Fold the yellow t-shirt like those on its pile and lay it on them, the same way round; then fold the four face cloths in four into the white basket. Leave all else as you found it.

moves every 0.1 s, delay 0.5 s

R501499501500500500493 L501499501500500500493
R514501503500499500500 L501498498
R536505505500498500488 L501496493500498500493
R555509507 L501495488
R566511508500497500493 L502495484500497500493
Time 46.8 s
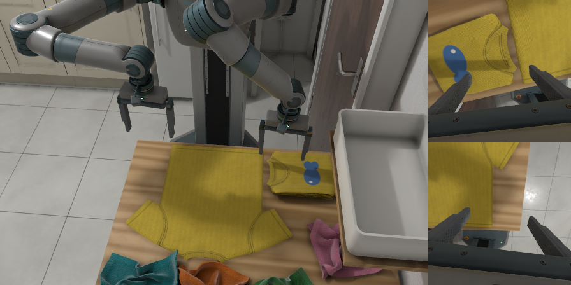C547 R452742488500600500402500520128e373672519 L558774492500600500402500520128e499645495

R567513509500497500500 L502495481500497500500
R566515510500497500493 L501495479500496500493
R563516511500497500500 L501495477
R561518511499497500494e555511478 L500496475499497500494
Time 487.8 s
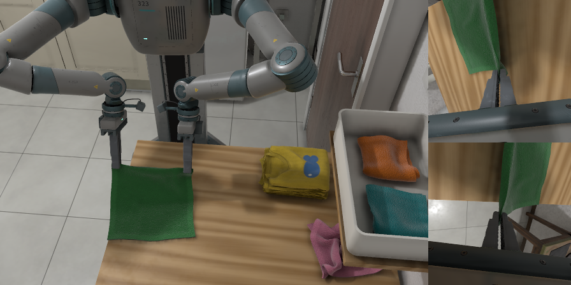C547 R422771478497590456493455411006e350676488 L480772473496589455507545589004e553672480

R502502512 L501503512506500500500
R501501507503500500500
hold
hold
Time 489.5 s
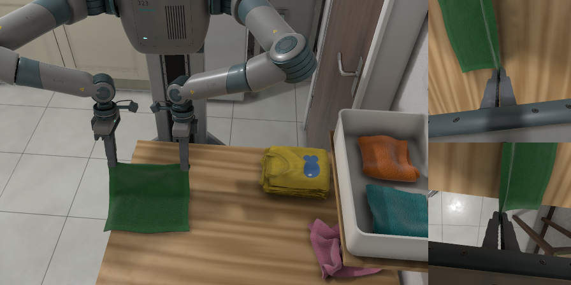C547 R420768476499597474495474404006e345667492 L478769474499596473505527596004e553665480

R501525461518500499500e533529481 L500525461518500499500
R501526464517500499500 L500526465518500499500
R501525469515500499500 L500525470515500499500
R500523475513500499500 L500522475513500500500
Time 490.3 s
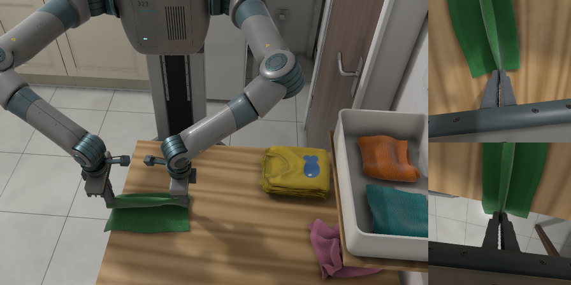C547 R421779449501599515495515401006e356674486 L479779447501599514504485599004e546676478

R499509494 L499509495507500500500
R500505499 L500504499504500500500
hold
hold
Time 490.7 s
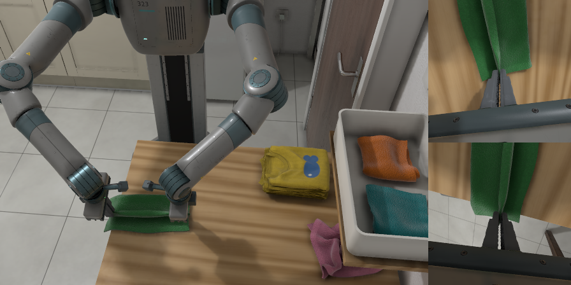C547 R421786442502596529495529404006e367685482 L479786440501596528504472596004e537687476

hold
hold
hold
hold
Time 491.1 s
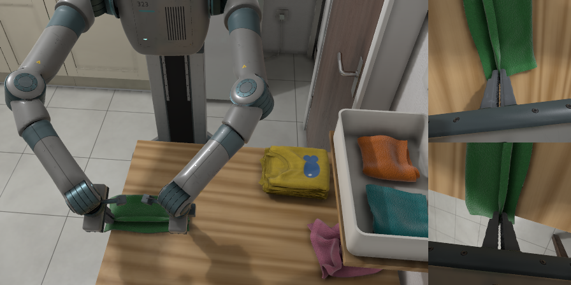C547 R420789439503593536496536407006e374691480 L478789438501593536504464593004e528694476

hold
R501498501500500500504 L500499501500500500510
L500499501500500500506
hold
R500499501
R500499501500500500511 L501499501500500500510
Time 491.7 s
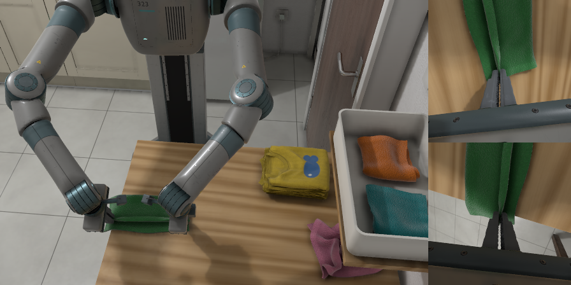C547 R420789439502593536496536407006e374692480 L478790438501593536504464593004e528694476

hold
R500499500 L501499500500500500512
R500498497498500501500 L500498498498500500500
R500497495496500501504 L499497495496500500500e496495499
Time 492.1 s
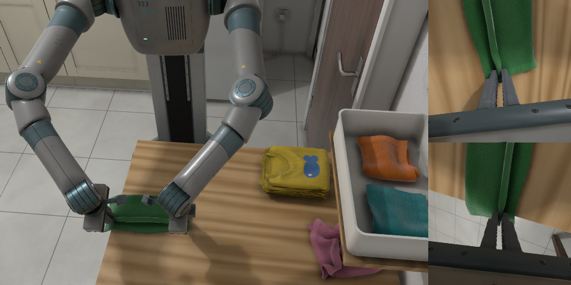C547 R420789439502593536496536407009e374692480 L478790438501593536504464593010e527694476

R500495492495500501500 L499494492495500500500
R498492490494500500510e500492499 L500491490494500500512
R492482490492501500500 L503479488491502501500
R484470491489504501500 L508466487488503501500
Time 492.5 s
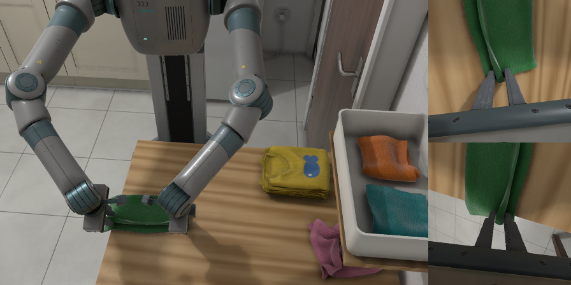C547 R420789439502593536496536407020e374692480 L478790437501593536504464593022e527694476

R481469496490509499500 L513462490489504501500
R483477500494515497503 L516466494492502501505
R486487503498518495500 L518475498495501501500
R489493504501520494500e475500511 L521480498496500500503e521484503
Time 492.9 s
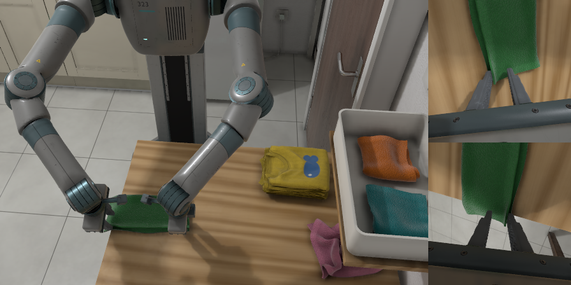C547 R420788437502595532496532405034e374690480 L478788435501595532504468595034e527692475

R490495504501521493500e475501511 L523484500496500500500e521486503
R491496505501521493504 L524485501e523486506
R492496506501521493500 L524487502497500501500e522489505
R493496506501521493500 L525488502497500501505
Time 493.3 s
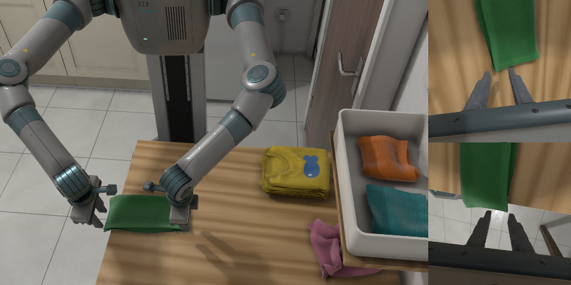C547 R415780434504598521488522403037e363682483 L481778431501598520508480598039e536682476

R494497506501521493500 L525489502496500500500
R495498506501521493503 L526491502496500500503
R497498505501521493500 L525492502496500500500
R499498505501521493500 L525493502497500500500
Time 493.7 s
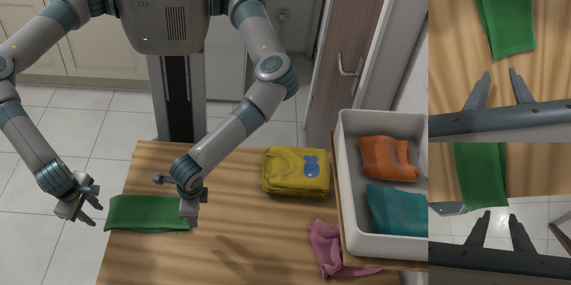C547 R412778435516597520468524408041e354681487 L488773431501599516508484598042e544676477

R500498505503520492500e483506512 L524494502497500500500
R501499506506518491503e487509510 L524494501498500500504
R501500506508517489500e489513509 L523495501498500500500
R501502506508516488500 L523495501498500500500
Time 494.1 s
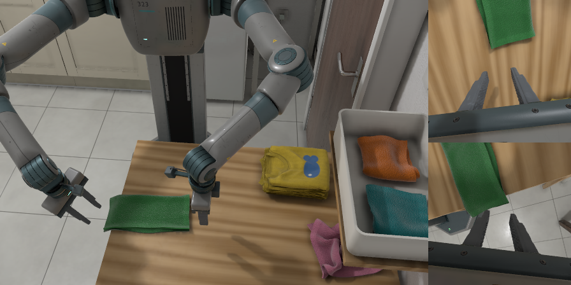C547 R409778437528595515449528419044e345682491 L496769431501599511508488599050e553672480

R501503507509516488500 L522495501498500501500
R501503507508515488503 L522495501498500501504
R502504509509515488500 L522495501498500500500
R502504509508515488500 L522496502498500500500
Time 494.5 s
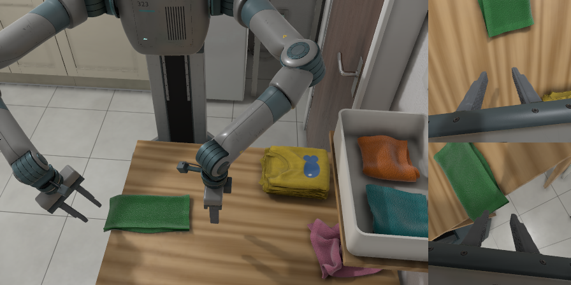C547 R409777438539592511435535433047e338683496 L504767431501600508508492599054e561670483

R502506510509516488500 L522496501498500500500e513497507
R502506510508516488503 L522496501498500500504
R503507511509516488500 L521496501
R503508512509515488500 L521496501498500500500
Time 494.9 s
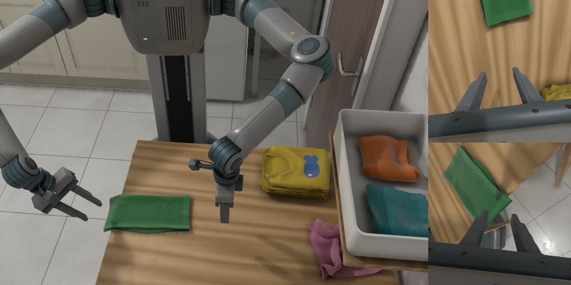C547 R409778440552585512430550449050e333688500 L511766431500600506508494600058e567669486

R503509512509515488500 L521497501
R503509512508515488503 L521498501498500500504
R503510512508516488500 L521498501498500500500
R503510513508516489500 L520498501498500500500
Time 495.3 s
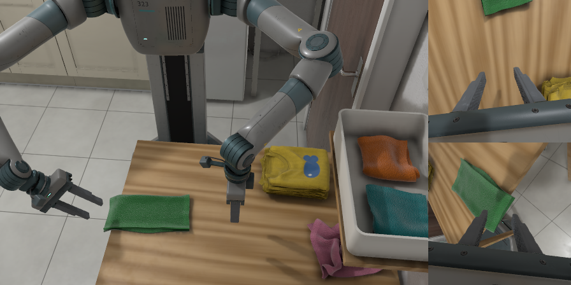C547 R410780443565576509430564467053e329694505 L518765431500600504508496600062e572668488

R502508510507512491500e493522517 L516498502
Re497515510
L504499501
R500499501
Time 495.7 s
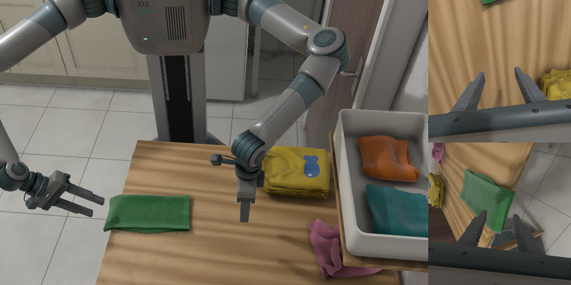C547 R411783446575566505435575486056e324701511 L525764432500600502508498600066e577668492

hold
hold
hold
hold
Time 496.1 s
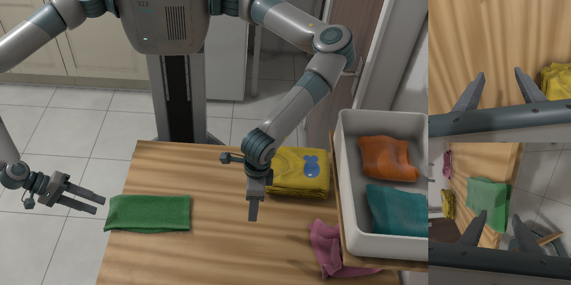C547 R411787449582558498442582501056e321707517 L530764432500600500508500600066e581668494

R501499502
hold
hold
R501498501
hold
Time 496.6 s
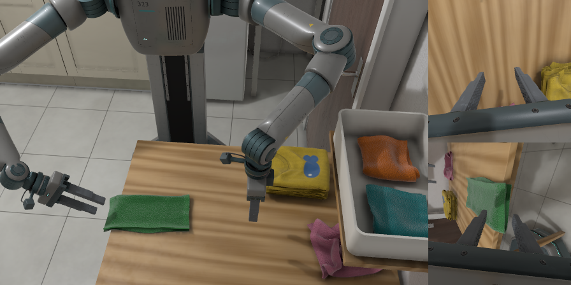C547 R411787449582557498443582502056e321708518 L530764432500600500508500600066e581668494

hold
R501499501
R502500501499500499509
R506503500499500495500
R509505499499500491513e509527503
R513507498500500489500e513536505
R515507498500501489500e515540505
R519508498500500491500e517537504
R522509498499500493500e519535501
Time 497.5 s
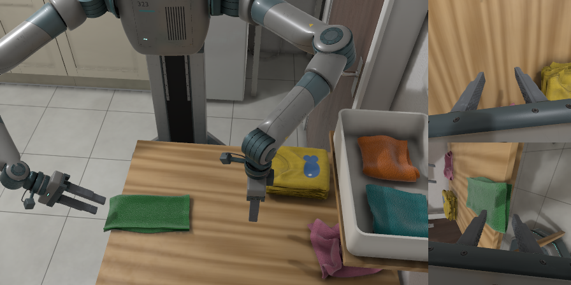C547 R412786449582557498443582502061e321708518 L530764432500600500508500600066e581668494

R526509498499500494500e520532500
R525508498e519528499
R517505499500501497500e514519499
R508502500
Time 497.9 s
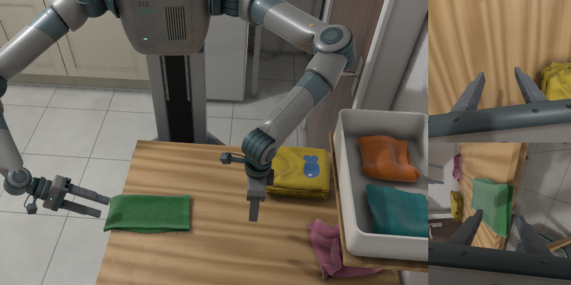C547 R415788449588548498452588502074e323717519 L530764432500600500508500600066e581668494

hold
R501499501500500500487
hold
hold
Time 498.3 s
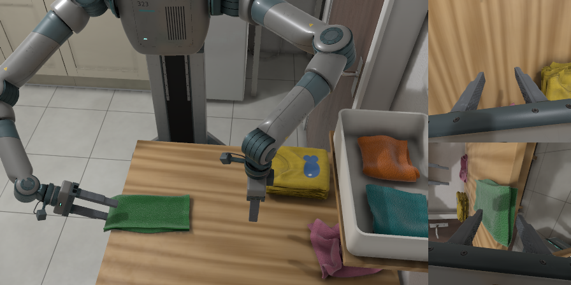C547 R423792448591541498459591501074e329728520 L530764432500600500508500600066e581668494

hold
R500499501500500500488
R499498501
R498498501499500500488
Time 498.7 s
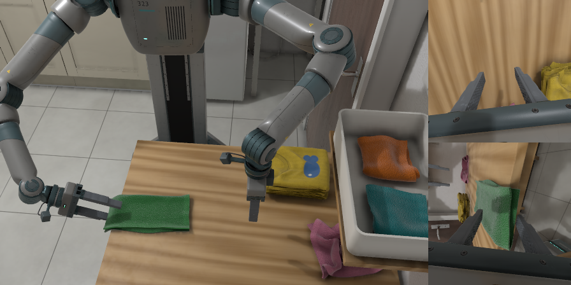C547 R425792448591540497460592502066e330730520 L530764432500600500508500600066e581668494

R498498501
R498497501500500500487
R498498501500500500500
R499496501500500500490
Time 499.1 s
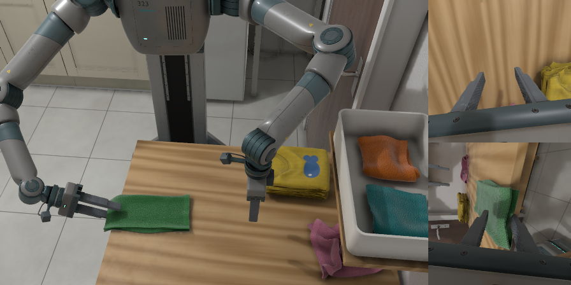C547 R425792448591540498460591502049e330730520 L530764432500600500508500600066e581668494

R498497501500500500490
R499496501500500500492
R499498501500500500493
hold
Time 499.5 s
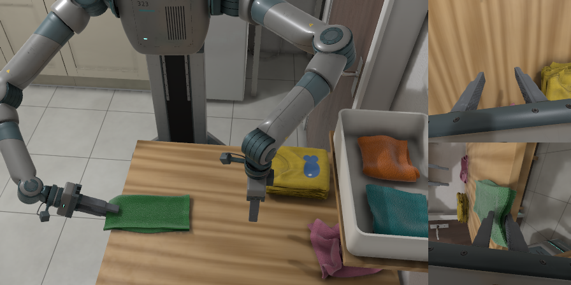C547 R424793448591541497459591501025e330730521 L530764432500600500508500600066e581668494

hold
R500499501
hold
hold
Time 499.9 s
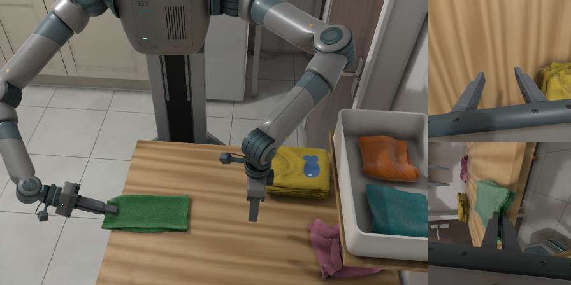C547 R423792448591541497459591502008e329729521 L530764432500600500508500600066e581668494

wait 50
R499499501
hold
hold
hold
R504491500500500506500
R509483500500500512500
R513475499500500517500
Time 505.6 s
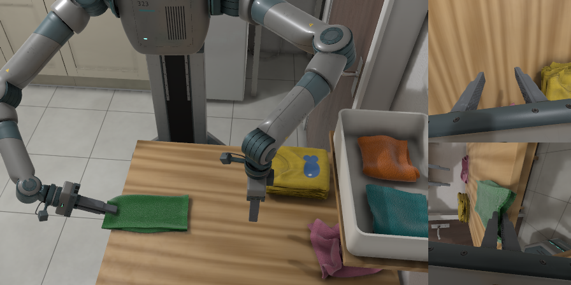C547 R423792448591541498459591502008e329729521 L530764432500600500508500600066e581668494

R516473501501500520500
R519471500501500521500
R521469500501500522500e508442464
R524470500501500523500
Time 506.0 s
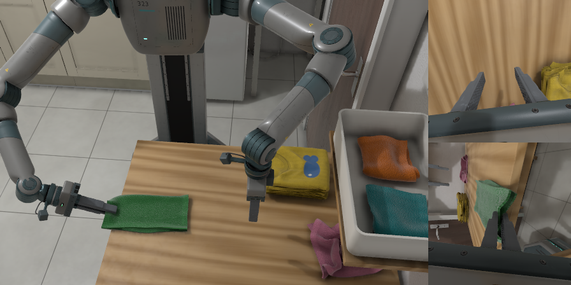C547 R423791448590543498457590502008e329728521 L530764432500600500508500600066e581668494

R526472500501500524500
R527477501501499524500
R527481500501500524500
R527487500501500525500
